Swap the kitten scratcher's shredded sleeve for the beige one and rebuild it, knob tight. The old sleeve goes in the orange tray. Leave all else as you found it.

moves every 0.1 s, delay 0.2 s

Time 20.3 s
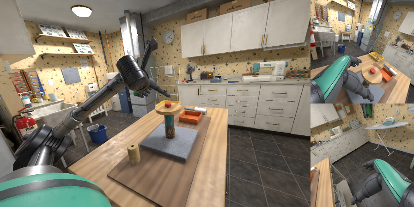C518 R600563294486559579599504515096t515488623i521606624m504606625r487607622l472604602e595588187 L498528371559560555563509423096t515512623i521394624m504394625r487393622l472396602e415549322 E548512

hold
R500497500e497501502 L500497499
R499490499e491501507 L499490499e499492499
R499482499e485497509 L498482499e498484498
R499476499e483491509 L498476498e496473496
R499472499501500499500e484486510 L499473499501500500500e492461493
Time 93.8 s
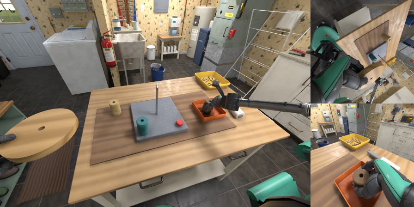C542 R581620382465584542576499565050t515513624i522578626m504578626r488572622l473590609e617541280 L418565284585488551495401485013t516468625i521439625m504441625r488444622l472443609e400587185 E481540

R501500500t499489500i500511500m500511500r500513500l499510496
Rt500488500i500512500m500512500r500515500
Rt500493500r500513499l499506497
Rt500498500l500502499
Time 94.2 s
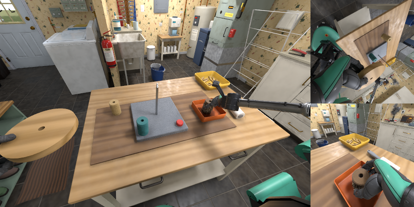C542 R581620382465584542576499565073t515502625i522590626m504590626r488587622l472599605e617541280 L418564284585488551495401485013t516468625i521439625m504441625r488444622l472443609e399587185 E481540

R500498499r500504500
R504490495l500499500
R507479490l500498501
R507467485l500498501
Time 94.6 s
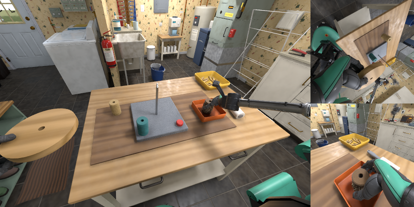C542 R582619381465584542576499565076t515501625i522592626m504592626r488593622l472599605e618541278 L418565284585488551495401485013t516468625i521439625m504441625r488444622l472443609e400587185 E481540

R502459484500498501500l500499501
R485459488500496501500l500498501e506499481
R468463494500495500500e500501496
R458467500500494500500e497501508
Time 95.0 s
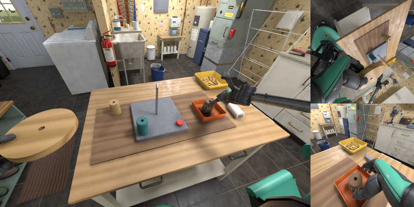C542 R579600375463584541574499567076t515501625i522592626m504592626r488593622l472595607e622539268 L418564284585488550495401485013t516468625i521439625m504441625r488444622l472443609e399586185 E481540

R455469502500494501500
R455471501500494501500
R455471500500493500500
R456470500500493500500
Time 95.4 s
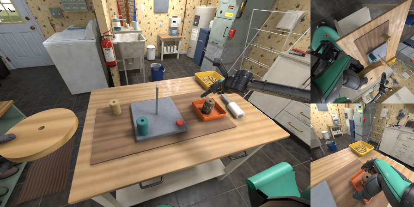C542 R563589374460583538569500573076t515501625i522592626m504592626r488593622l473594607e620539273 L418564284585488551495401485013t516468625i521439625m504441625r488444622l472443609e399587185 E481540

R456470500500494500500
R456470501500494501500
R455471501500494501500
R454473501500494500500
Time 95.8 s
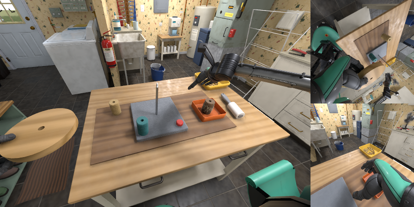C542 R543576374456583534561500579076t515501625i522592626m504592626r488593622l473594607e615536284 L418564284585488551495401485013t516468625i521439625m504441625r488444622l472443609e399587185 E481540

R453476501500494500500e479488530
R451482501500494501500e475488529
R449488501501494501500e471489528
R447494500501493500500e468492529
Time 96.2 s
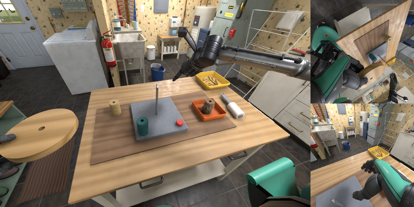C542 R522566374453583530554500584076t515501625i522592626m504592626r488593622l473594607e605532297 L418565284585488551495401485013t516468625i521439625m504441625r488444622l472443609e400587185 E481540

R447497500500493500500e466493527
R447499501500494501500e465494525
R448501501501494501500e463497523
R448506500501494501500e463497520
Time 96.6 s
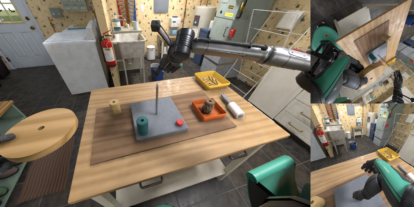C542 R496564374450583525545500589076t515501625i522592626m504592626r488593622l473594607e591528308 L418564284585488551495401485013t516468625i521439625m504441625r488444622l472443609e399587185 E481540

R450513500500494501500 Lm500508496r500502499
R454522500500494500500
R459532500501493500500
R465539500501493501500
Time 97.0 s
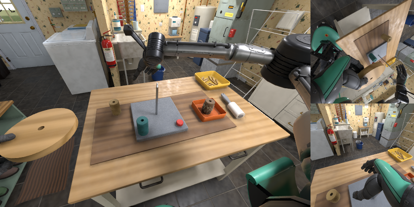C542 R477570374448583521537500593076t515501625i522592626m504592626r488593622l473594607e574529316 L418564284585488551495401485013t516468625i521439625m504441625r488444621l472443609e399587185 E481540

R469542500501494501500e475517507
R470544501500495501500e475517505
R471544501500495501500e473520504
R472542501501495501500e471521503
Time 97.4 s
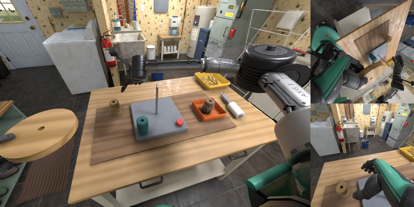C542 R460590374445582515527500596076t515501625i522592626m504592626r488593622l472594607e562537319 L418564284585488551495401485013t516468625i521439625m504441625r488444621l472443609e399587185 E481540

R474540502501497500500
R480530503
R488520503
R495511502
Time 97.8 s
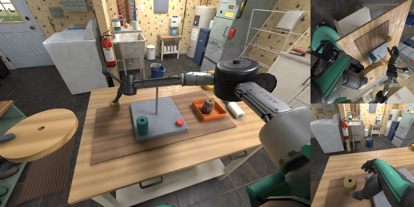C542 R449604375445582514524500597076t515501625i522592626m504592626r488593622l472594607e551545319 L418564284585488551495401485013t516468625i521439625m504441625r488444621l472443609e400586185 E481540

hold
hold
hold
R501499500500499500500
hold
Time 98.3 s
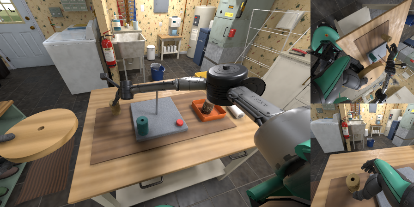C542 R448606375445582514524500597076t515501625i522592626m504592626r488593622l472594607e548547319 L418564284585488551495401485013t516468625i521439625m504441625r488444621l472443609e399586185 E481540

hold
hold
R494510502t500504500i499496500m500496500r500496500l500496502
R488521505
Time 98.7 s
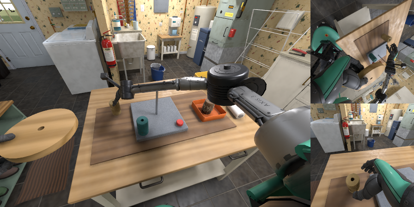C542 R448606375444582514523499597076t515501625i522592626m504592626r488593622l472594607e549547319 L418564284585488551495401485013t516468625i521439625m504441625r488444621l472443609e399586185 E481540

R485526505t500504500m500495500r500496500l500496501e477513496
R484524505t500504500i500497500m500495500r500496500l500494501e477512494 Lt498479492m501507497r500501500
R486521503t500504500i500496500m500495500r500496500l500494500e478512494
R489517502t500504500m500495500r500496500l500495500
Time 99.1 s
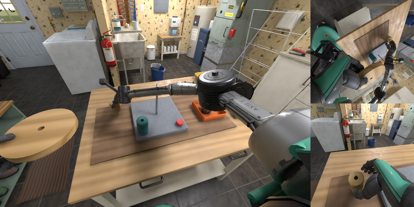C542 R442618377445582513523500597065t515506625i521587626m504586626r488587622l473587609e540552317 L418564284585488551495401485013t516468625i521439625m504441625r488444622l472443609e400587185 E481540

R494510501t500504500i500496500m500494500r500496500l500496500
Rt500504500i500496500m500494500r500495500l500495500
Rt500504500i500496500m500494500r500495500l500495500
Rt500504500i500496500m500499499r500495500l500495500
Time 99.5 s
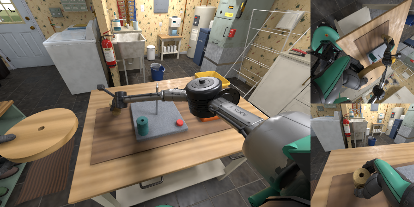C542 R440621378444582513523500597054t515511625i521582626m504579626r488582622l473580609e535555316 L418564284585488551495401485013t515468625i521439625m505441625r488443622l472443609e400587185 E481540

Rt500499500i500495500r500495500l500495500
Ri500495500r500495500l500495500
Ri500494500r500495500l500495500
Rt500504500i500498500l500501500
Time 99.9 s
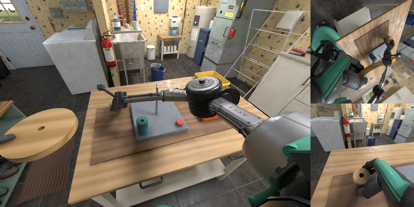C542 R440621378444582513523500597052t515511625i521577626m504579625r488575622l473574609e535555316 L418564284585488551495401485013t515468625i521439625m505441625r488443622l472443609e400587185 E481540

Rt501512499i500496499m500498500l500502500
Rt501518498i500493498m500496499
R500498500t501518498i500490498m500495499
R500487500t501518497i500488498m500493499r500496499l500499500
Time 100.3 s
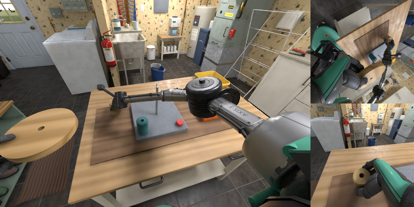C542 R440621378445582513523500597049t515514624i521577625m504579625r488573622l473575609e535555316 L418564284585488551495401485013t515468625i521439625m505441625r488443622l472443609e399587185 E481540

R500474500i500488498l500498500
R502461500e511479506
R504452499e513474507
R511449498500501500500e519473507
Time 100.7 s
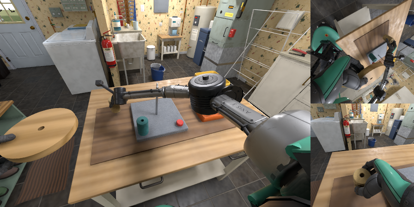C542 R440609378444582514523499597045t515515624i521575625m504577625r488572622l472573609e538550317 L418564284585488551495401485013t515468625i521439625m505441625r488443622l472443609e400587185 E481540

R520450497500503500500e524474506
R529454496500504500500e531476504
R535458495499505500500e536477501
R539462494499505500500 Lt500479492r500503499
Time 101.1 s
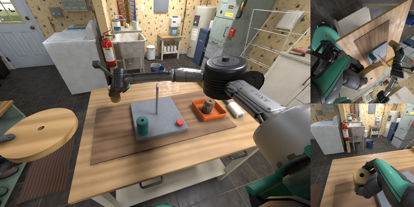C542 R448590377445582516527499596045t516515624i521575625m504577625r488572622l472573609e548539320 L418564284585488550495401485013t515468625i521439625m505441625r488443622l472443609e400587185 E481540

R541464493500506500500
R542465493500506500500
R541464494499506500500
R541464494499506499500t499516498e533483491
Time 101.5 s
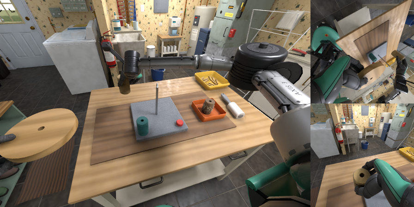C542 R467573374446582522536499593045t516516624i521575625m504577625r488572622l472573609e565532319 L418564284585488550495401485013t516468625i521439625m505441625r487444622l472443609e400587185 E481540

R541466494499506499500e533484488
R542470494500505500500e533488486
R542474494500504500500
R541485494
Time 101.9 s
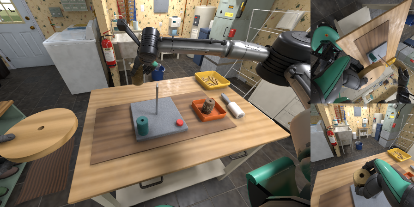C542 R485558372448581526544499590045t514515624i521574625m504576625r488572622l472573609e579526314 L418564284585488550495401485013t516468625i521439625m505441625r487444622l472443609e400586185 E481540

R538492494
R532498495
R524500497t502517497
R512500498
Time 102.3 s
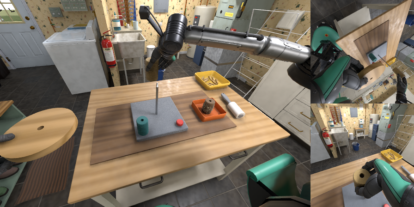C542 R500555369449582526545499589045t514515624i521574625m504576625r488572622l472573609e592527307 L418564284585488550495401485013t516468625i521439625m505441625r487444622l472443609e399586185 E481540

R504500499
hold
R500499500500501500500
R500499500
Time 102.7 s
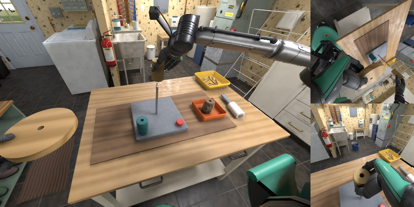C542 R502556369449582526545499590045t515515624i521574625m504576625r488571622l472573609e596527305 L418564284585488551495401485013t516468625i521439625m505441625r487444622l472443609e399586185 E481540

hold
hold
R500507500
R499514500
R500517500
